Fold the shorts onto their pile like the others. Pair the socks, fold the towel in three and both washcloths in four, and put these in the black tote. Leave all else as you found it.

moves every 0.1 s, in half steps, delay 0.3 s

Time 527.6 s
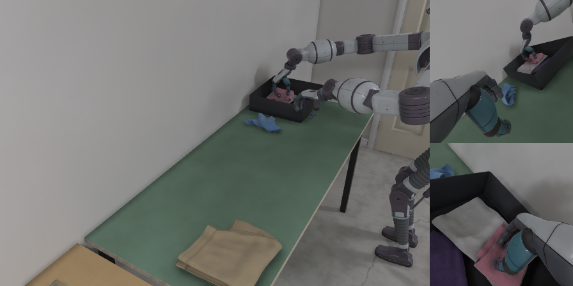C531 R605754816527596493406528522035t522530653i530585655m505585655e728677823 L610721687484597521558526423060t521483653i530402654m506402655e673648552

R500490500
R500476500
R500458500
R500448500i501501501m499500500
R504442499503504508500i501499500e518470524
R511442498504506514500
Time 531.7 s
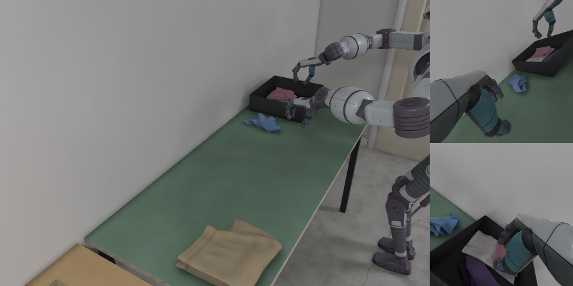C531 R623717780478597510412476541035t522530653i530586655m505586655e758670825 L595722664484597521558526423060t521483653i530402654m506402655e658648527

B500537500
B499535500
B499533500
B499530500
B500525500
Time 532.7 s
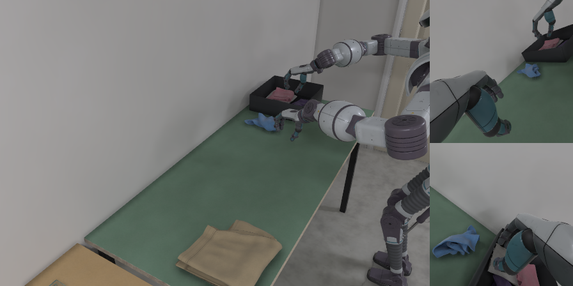C531 R605716750478597510412476541035t522530653i530586655m505586655e740670796 L576722634484597521558526423060t521483653i530402654m506402655e640648499

hold
hold
L494500516500502500500t500496500i500503500m500503500
L486500530500504500500t500494500i500505500m500505500
L476502551500508500500m500505500
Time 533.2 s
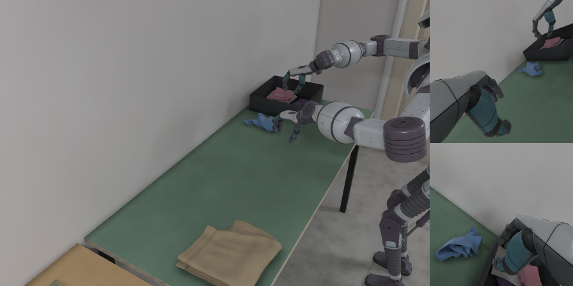C531 R603716747478597510412476541035t522530653i530586655m505586655e738670793 L575722631484597521558526423060t521483653i530402654m506402655e638648496

L472500566500510500500t500499500i500501500m500501500
L468502583499512498500t501493499i500504499m500502499
L467502591498512501500t501500500i500501500m500501500
L466502594498512501500t500497500i500502500m500502500
L466504594498512501500t500493499i500505500m500504500
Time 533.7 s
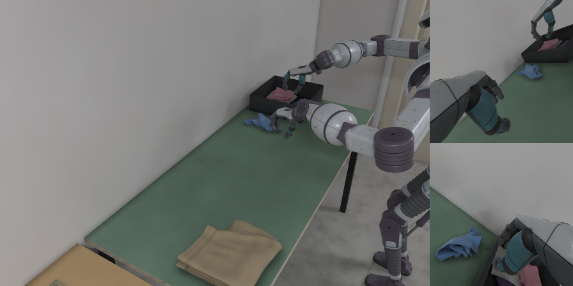C531 R603716747478597510412476541035t522530653i530586655m505586655e738670793 L571722641486597522554526420051t521477653i530406655m506407655e633663501

L466502594500514500500t500501500i500501500m499500500
L468504593500514500500i500499500m500499500e454552594
L467504591501512502500e458540592
L469506592501512502500
L472508592498512501500
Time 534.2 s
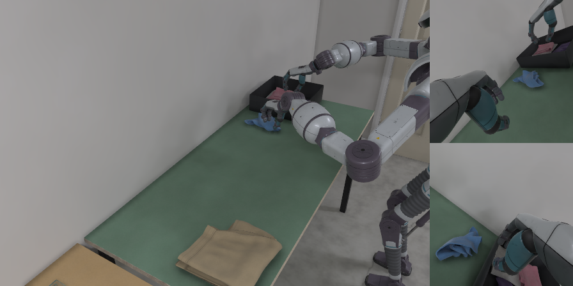C531 R603716748478597510412476541035t522530653i530586655m505586655e738670793 L562723664489597522545524414040t522471652i530411654m506410654e620687524

L472506592496512501500
L473508597494510499500
L475514600494508499500
L477518604492508498500
L477520604492508498500
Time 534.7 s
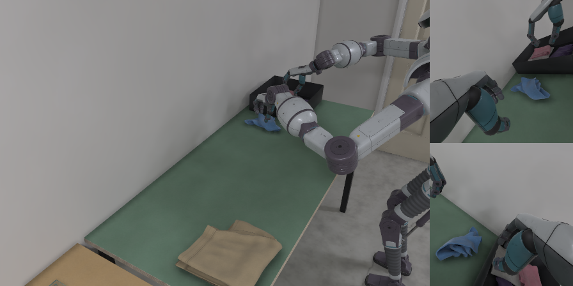C531 R603716748478597510412476541035t522530653i530586655m505586655e738670793 L555724687492597521535523409048t522476653i530408654m506408654e610696548

L479524602493508500500
L479530600493508500500
L479534595491508501500
L477536589490508499500
L477540582492508498500
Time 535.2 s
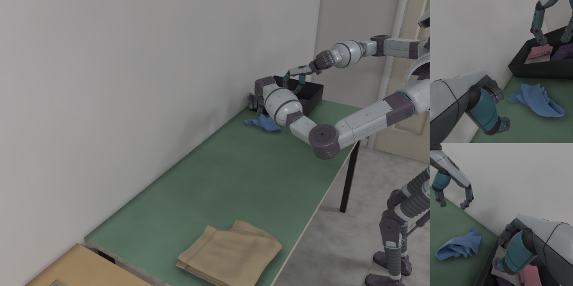C531 R603716748478597510412476541035t522530653i530586655m505586655e738670793 L549729712496599515528516405048t522476653i530408654m506408654e604699578

L477544575492508498500e504482600
L477552560491506501500
L480556546491502501500
L484554530493498500500
L489544519496498501500
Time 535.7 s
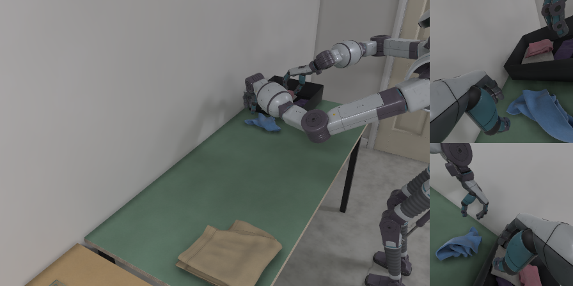C531 R603717748478597510412476541035t522530653i530586655m505586655e738670793 L544739734500600507521507402048t522476653i530408654m506408654e603696607

L491524508
L497510502
hold
hold
hold
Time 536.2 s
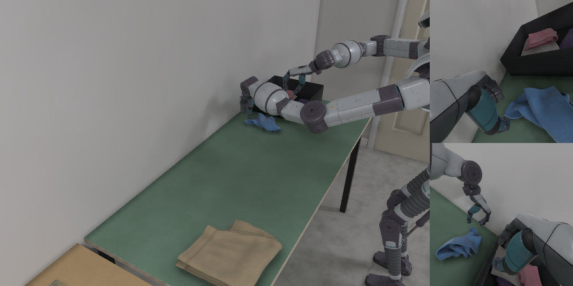C531 R603717748478597510412476541035t522530653i530586655m505586655e738670793 L541750742500600502520502402048t522476653i530408654m506408654e605695622

L500514500
L498528501
L499538503
L499534503
L499534503
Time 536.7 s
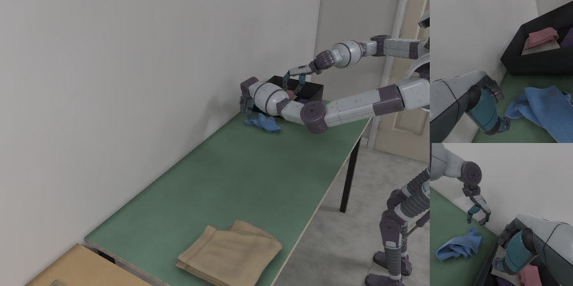C531 R603716748478597510412476541035t522530653i530586655m505586655e738670793 L540751742500600502520502402048t522476653i530408654m506408654e605695621

L498532501
L501522502
L500508500
hold
hold
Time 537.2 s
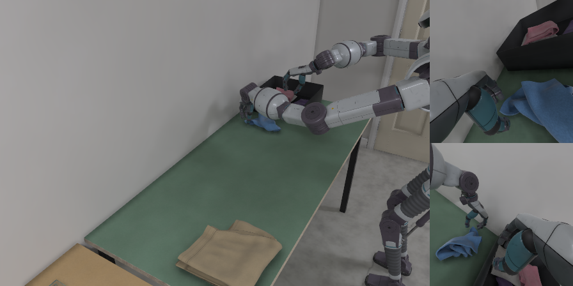C531 R603716748478597510412476541035t522530653i530586655m505586655e738670793 L540760742500600502520502402048t522476653i530408654m506408654e608698624

hold
L500508500
L500514500
L500514500
hold
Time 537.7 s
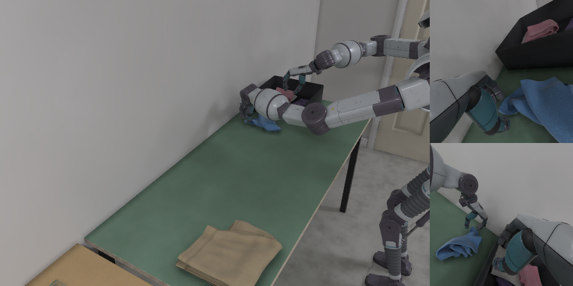C531 R603716748478597510412476541035t522530653i530586655m505586655e738670793 L540761742500600502520502402048t522476653i530408654m506408654e608698624

hold
hold
L500502500
L500504500
L500504500
hold
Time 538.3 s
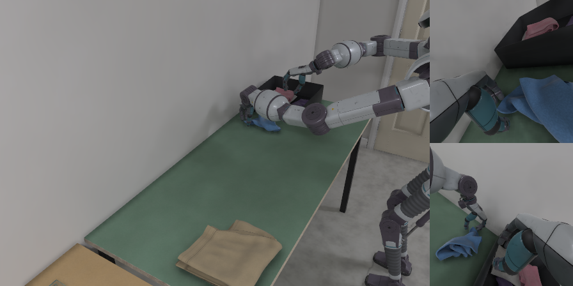C531 R603716748478597510412476541035t522530653i530586655m505586655e738670793 L540763742500600502520502402048t522476653i530408654m506408654e608699625

hold
L500502500
L500506500
hold
hold
hold
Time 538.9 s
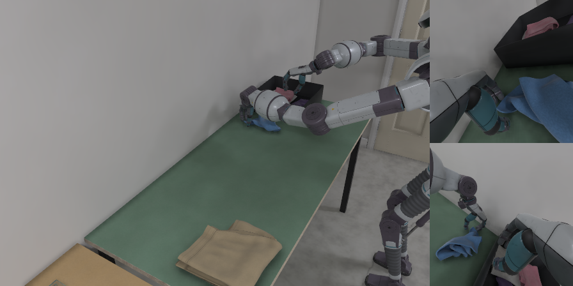C531 R603716748478597510412476541035t522530653i530586655m505586655e738670793 L540764742500600502520502402048t522476653i530408654m506408654e608699625

hold
L500502500
L500504500
L500504500
L500504500
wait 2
Lt500497500i500503500m500503500
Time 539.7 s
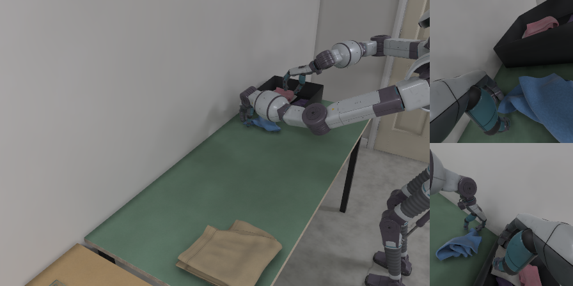C531 R603716748478597510412476541035t522530653i530586655m505586655e738670793 L540764742500600502520502402048t522476653i530408654m506408654e609699625

Lt500495500i500504500m500505500
hold
Li500504500m500505500
Lt500496500i500504500m500505500
Li500504500m500505500
Lt500496500i500504500m500505500
Lt500495500i500504500m500505500
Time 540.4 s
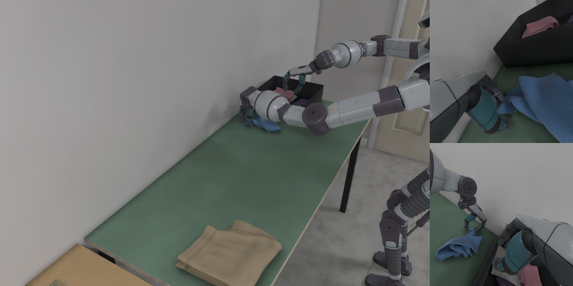C531 R603716748478597510412476541035t522530653i530586655m505586655e738670793 L540764742500600502520502402040t522473653i530412654m506413654e609699625

Li500504500m500505500
Lt500495500i500504500m500505500
Lt500494500i500504500m500505500
Li500504500m500505500
Lt500494500i500504500m500505500
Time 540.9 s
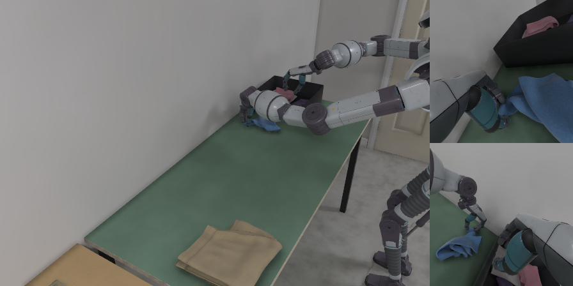C531 R603716748478597510412476541035t522530653i530586655m505586655e738670793 L540764742500600501520501402030t522470653i530418654m506421654e609699625

Lt500493500i500504500m500505500
Li500504500m500505500
Lt500493499i500504500m500505500
Lt500492499i500504500m500505500
Li500505500m500505500
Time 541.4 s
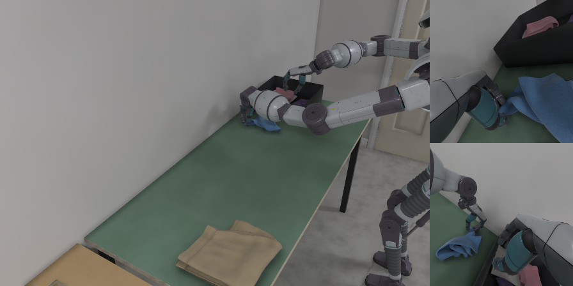C531 R603716748478597510412476541035t522530653i530586655m505586655e738670793 L540764742500600501520501402019t522465654i530424654m506428655e609699625

Lt500494500i500505500m500505500
Lt500495500i500505500m500505500
Lt500494500i500506500
Lt500492499i500507499
Lt500491499i500508499
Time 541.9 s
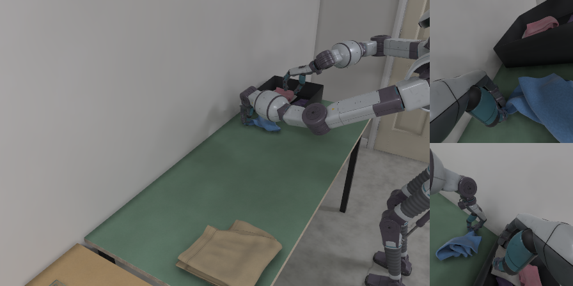C531 R603716748478597510412476541035t522530653i530586655m505586655e738670793 L540764742500600502520502402005t522458654i530429655m506436655e609699625

Lt501490497i500507497m500503498
Lt502476492i499516494m500508496
Lt504463484i499524489m501512493
Lt505459482i498527488m501513493
Lt505461482
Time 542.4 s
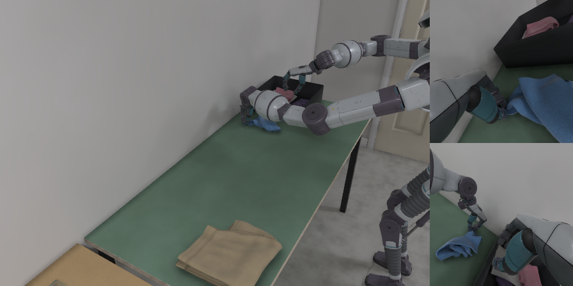C531 R603716748478597510412476541035t522530653i530586655m505586655e738670793 L540764742500600502520502402000t521456655i530434656m506438655e609699625

hold
Lt506471485m502506496
hold
hold
Li497523488
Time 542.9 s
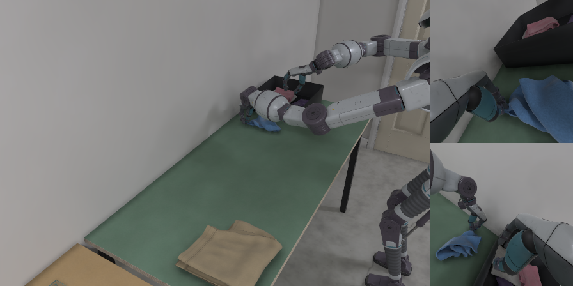C531 R603716748478597510412476541035t522530653i530586655m505586655e738670793 L540764742500600502520502402000t520443651i531438655m505445652e609699625

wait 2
Lt506473486
hold
L500498500
L502488499
L503482501
L503478501
L503476501e491486494
L502476499
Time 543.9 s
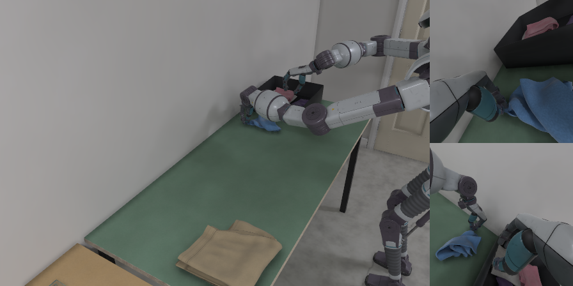C531 R603716748478597510412476541035t522530653i530586655m505586655e738670793 L540763742500600502520502402000t520443651i531436655m505444652e608699625

L502476499
L503480501
L502486499
L500494500t503494498i498509496m501496501
hold
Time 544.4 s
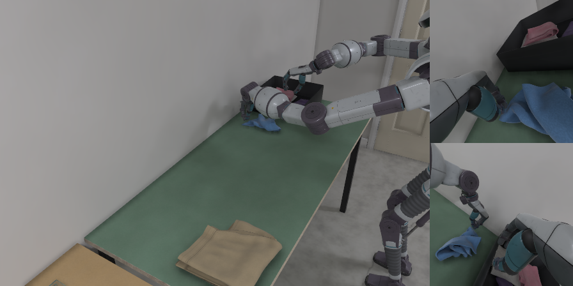C531 R603716748478597510412476541035t522530653i530586655m505586655e738670793 L541757742499600502520502402000t520443651i531436655m505444652e607697623

Lt502496498i499508497m500495501
Lt502494497i500510496m499497500
Lt501496497i500509496m499497501
Lt501500499i500507498m499496502
L503496501500496500500t500504500i500502499m498492503
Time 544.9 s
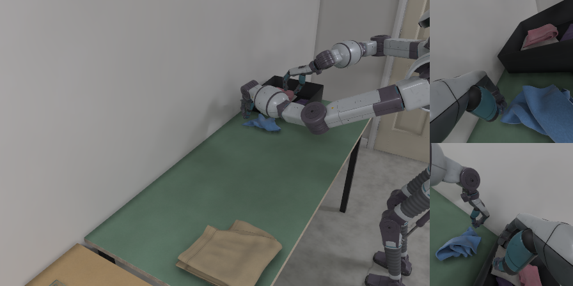C531 R603716748478597510412476541035t522530653i530586655m505586655e738670793 L541755742500600502520502402000t520443651i530434655m506442652e606696622

L504490502500492500500t499519503i501488502m497480505
L507482503500486500500t499532503i500472502m496469505
L508476502500478500500t500534502i500474502m499471502
L511472502500472500500t500522500i499479499m501481499
L512470504500468500500i498491498m503491498
